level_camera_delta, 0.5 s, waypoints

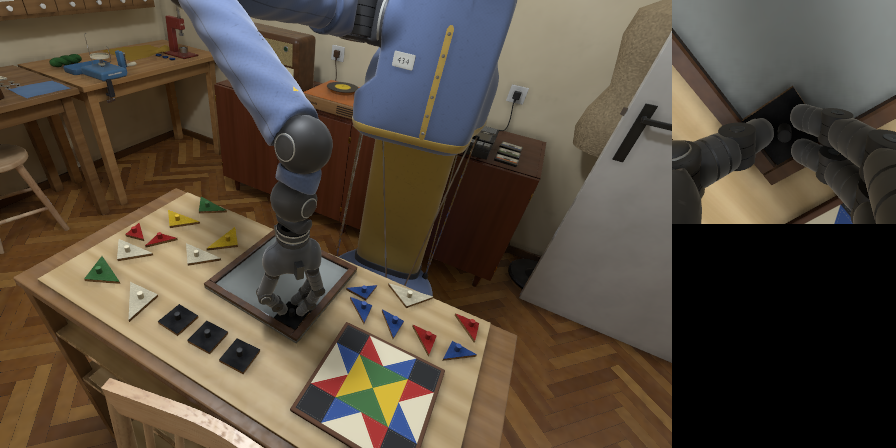R -37 610 517, 0 100 0, 93 0 38, 13, tips 0 -20 177, 15 14 177, -15 17 179. Base. Camera 663, 6 60 80, 100 -9 0

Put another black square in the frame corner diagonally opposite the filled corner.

R472467471500496500503t500500500i500504501m500502499 B500500500
